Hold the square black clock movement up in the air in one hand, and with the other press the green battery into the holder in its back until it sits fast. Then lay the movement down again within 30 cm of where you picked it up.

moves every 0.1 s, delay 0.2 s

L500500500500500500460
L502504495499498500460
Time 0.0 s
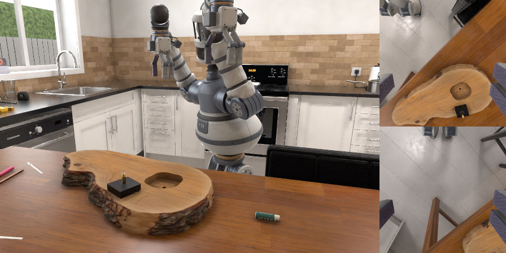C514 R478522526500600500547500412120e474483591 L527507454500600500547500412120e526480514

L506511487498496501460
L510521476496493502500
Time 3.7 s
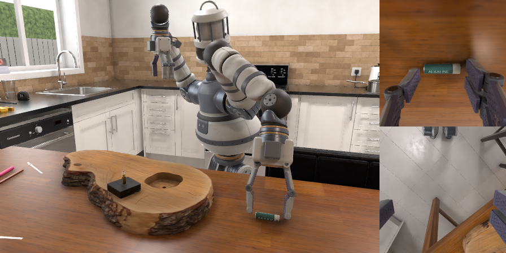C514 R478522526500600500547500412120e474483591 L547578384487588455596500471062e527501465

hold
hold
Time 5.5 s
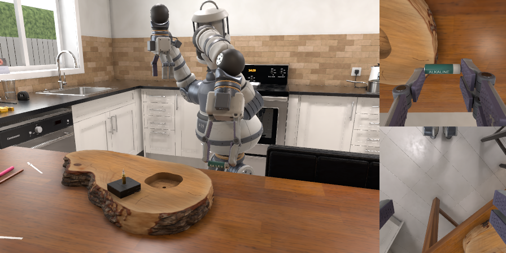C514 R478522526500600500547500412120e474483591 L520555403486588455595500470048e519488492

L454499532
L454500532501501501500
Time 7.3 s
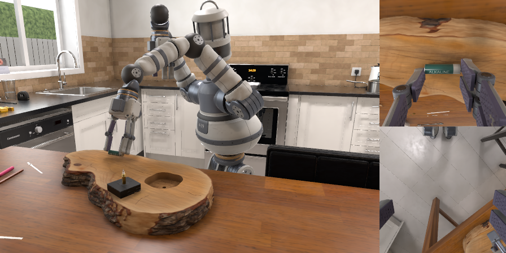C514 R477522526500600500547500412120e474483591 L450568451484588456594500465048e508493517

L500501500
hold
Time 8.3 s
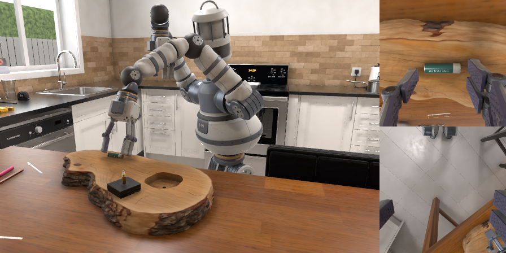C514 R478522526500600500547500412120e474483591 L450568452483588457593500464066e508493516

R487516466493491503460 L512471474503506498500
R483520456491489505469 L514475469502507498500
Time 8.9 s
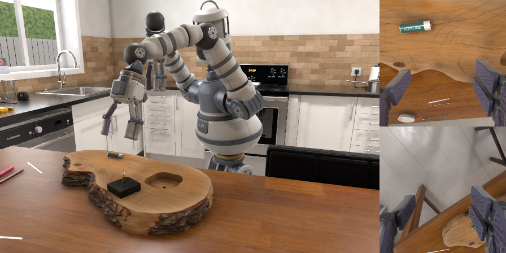C514 R471530509495599488560493420072e472488582 L456552438481591462588499453084e519485500

R482526451489488508500e493522478 L516497460502506498500
R482527451489488508500 L515501460502506498500
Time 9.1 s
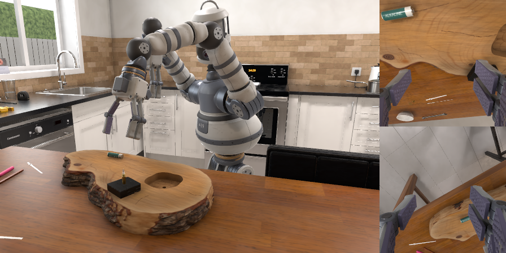C514 R466537496491597479569490428072e471494573 L461549429480592465585499448084e524486490

R482525452489488509500 L514503461501506499500
R482530453489488509500 L513512462501506499500
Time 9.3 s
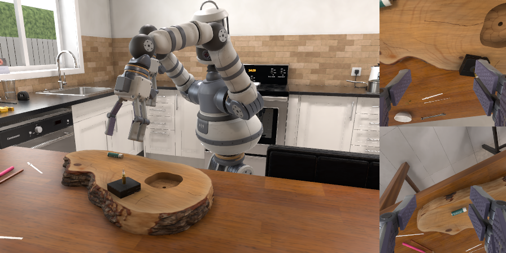C514 R464541489490596473574489433072e470497571 L463549422480592468584499445084e524487486

R483529456489488510500 L510515464501506499500
R484527460490489511500 L507518469501506499500
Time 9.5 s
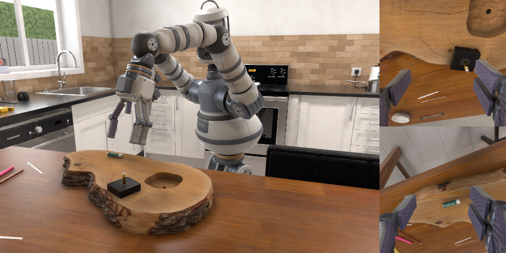C514 R459548477486592464581489442072e470504563 L467550412479593470580499440084e526492476

R487524467490490511500 L503520477501506499500
R490522473490490511500 L500520484502506500500
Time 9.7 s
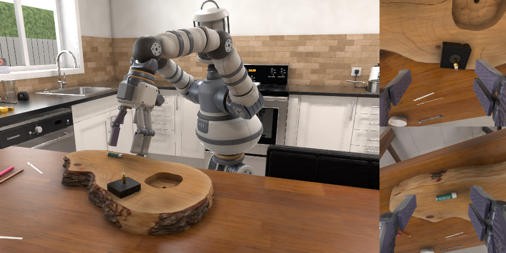C514 R457552470485589458585491448072e470507561 L468552407479594472578499438084e527494472

R493518481492491509500 L498516490501505500500
R495513487494493507500 L498512495501504500500
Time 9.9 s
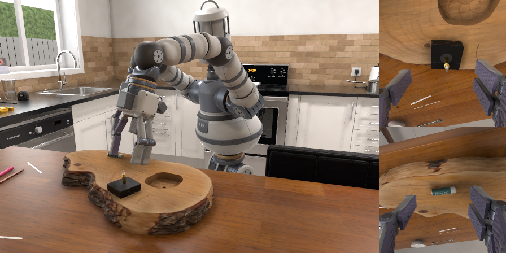C514 R454559461481584450590495457072e470513558 L469557401478594475575500433084e526501466

R498507493 L498507498
R499503498499499502500
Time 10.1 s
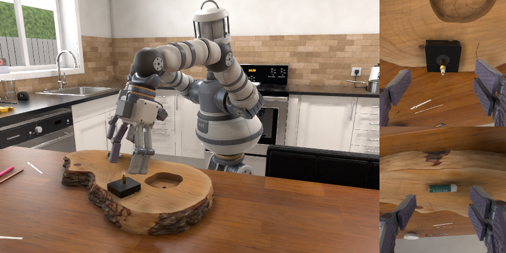C514 R452562458479581445593498462072e469514557 L469560399477594476572500431084e526504464

hold
hold
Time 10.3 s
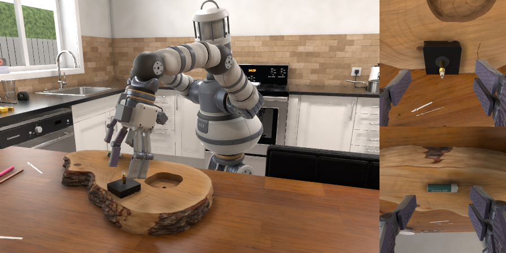C514 R452563457478579443593500464072e469514557 L469562399477595477571501430084e525504463

R498504495499500500490e497509497 L497507497499500500490
R496509491e497517493 L493514494498500501500
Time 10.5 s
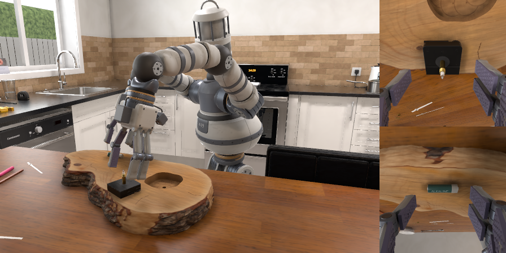C514 R452563457478579443593500464072e469514557 L469562399477595477571501430084e525504464

R496512490500499500500 L493518494498500501500
R497509493 L495512495498500502500
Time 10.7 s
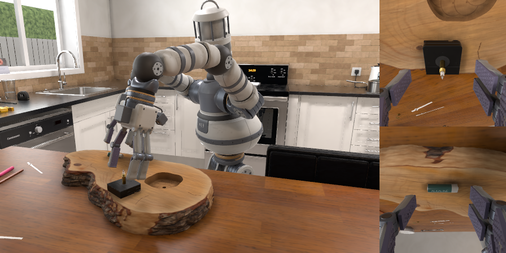C514 R452564456478579442593500464072e469515557 L468562398477594477571500430084e525505463

R499507496 L498510498
R499506497e498510498 L498509499
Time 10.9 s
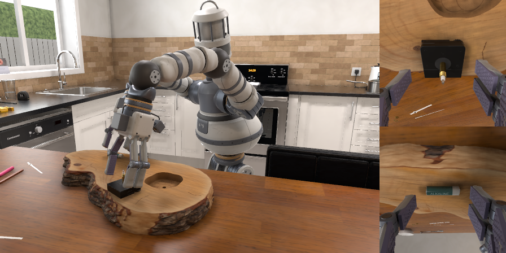C514 R451567454478579442594500465063e469520554 L466567397476594475571500430082e524507463

R499504498e497507499
hold
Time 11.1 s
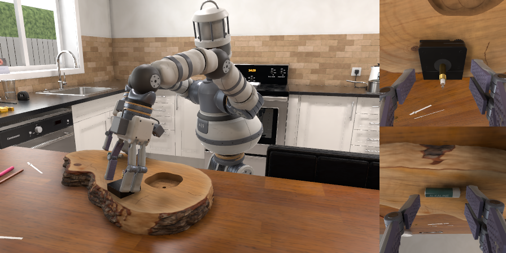C514 R451568453478579442594500465062e469522553 L466569396475593474571500430074e524507462

hold
R500499500500500500483 L501499499499500500460
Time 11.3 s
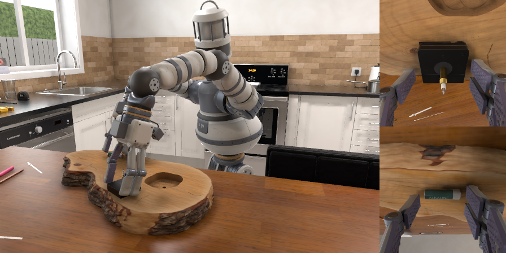C514 R450569453478579442594500465062e468523553 L466570396475593475571500430074e523508462

L500501499500501500460
L500500500500500500460
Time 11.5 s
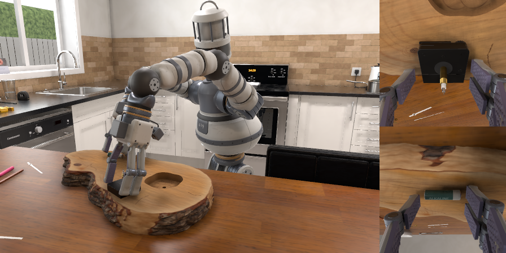C514 R450569453478579442594500465062e468523553 L466569396475593474571500430074e524507462

L500500500500500500500
L500500500500500500460
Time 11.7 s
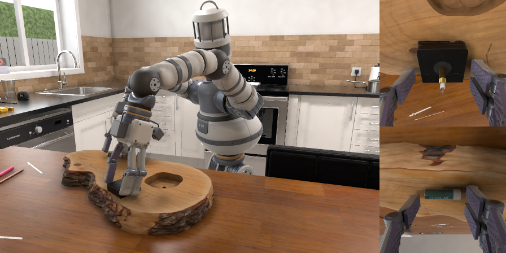C514 R450569453478579442594500465059e468523553 L466570396475593474571500430074e524508462

L500500500500500500460
L500500500500500500490
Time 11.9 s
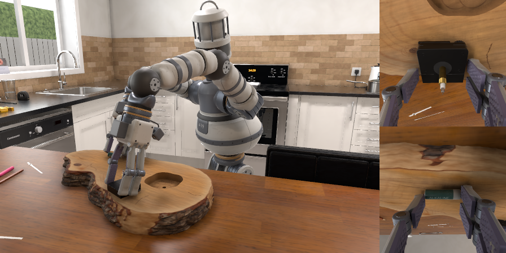C514 R450569453478579442594500465048e468523553 L466569396475593474571500430055e524507462

R500500500500500500494 L500500500500500500490
L500500500500500500490
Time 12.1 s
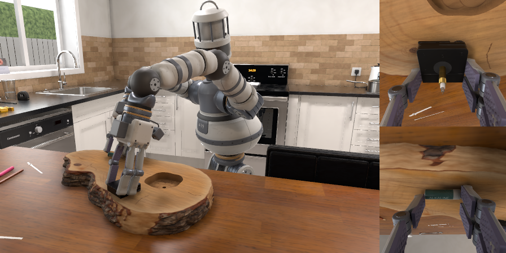C514 R450569453478579442594500465048e468523553 L466569396475593474571500430055e524508462

hold
hold
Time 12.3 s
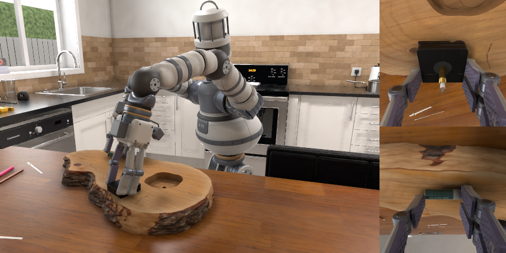C514 R450569453478579442594500465048e468523553 L466569396475593474571500430055e524507462

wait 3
R500496500 L502496502
R500490501500499500490 L505491504
R500483503 L508485508503499502500
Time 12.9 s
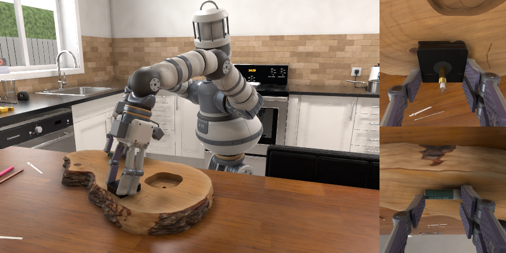C514 R450568453478579442594500465048e468523553 L466569396475593474571500430055e524507462

R499480505499498500500 L509482513507497504500
R499478506499496499500 L508482516512496506500
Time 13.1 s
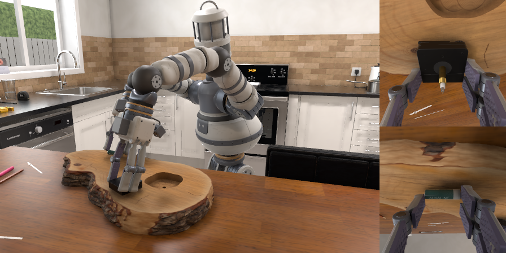C514 R450565453479579442594500466048e468521554 L468566398474593475571501430055e526504463

R498478508499494499500 L507482519516495507500
R498479509499494499500 L504483521518494507500
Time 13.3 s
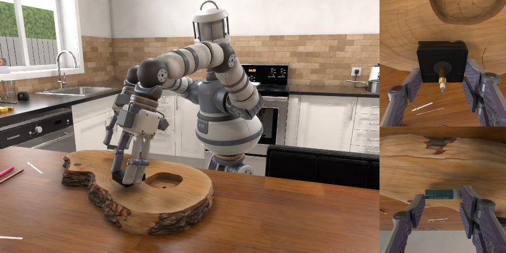C514 R450561454480578441595500468048e467519556 L469562401471594481573509433055e529501463

R499480510499494500500 L502485523519494507500
R498480512499494500500 L500487525520494506500
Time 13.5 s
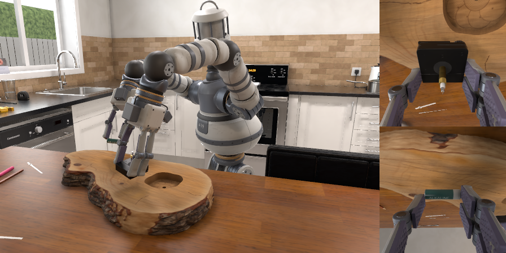C514 R450557456483578440596499471048e466518557 L470560404467594488575518436055e531501463

R498480512499494500500 L499488525520494505500
R497481513499495499500 L498488526519494505500
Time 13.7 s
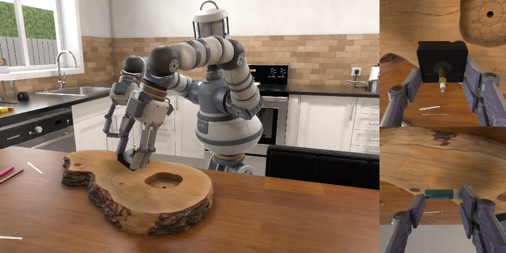C514 R449552458486577438597499476048e464515561 L471556410462593502577532445055e535501461

R497482513499495499500 L497490526519495505500
R498482514499494500500 L497491526520495504500
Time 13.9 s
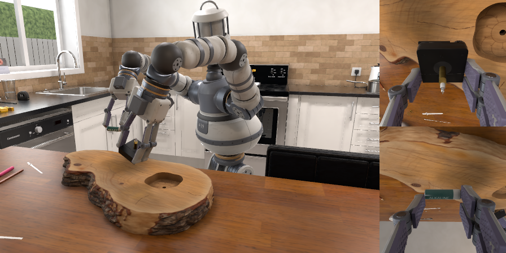C514 R449549460488577437598499479048e463514563 L470554414460591510578540451055e535501461

R498482514499494500500 L496491526521495503500
R497482514498494500500e489497515 L495492526520496502500
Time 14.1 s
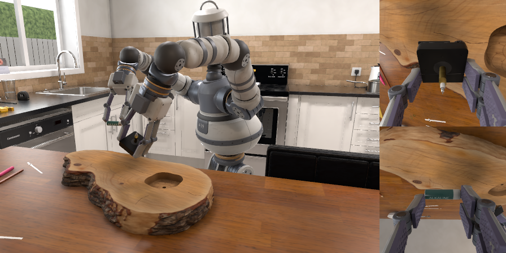C514 R448545463490576436598498483048e461512566 L470552419456588520578548459055e537500460

R497483515498494499500e489498515 L494493526520496502500
R497483516499494499500e490499515 L494493527520496501500
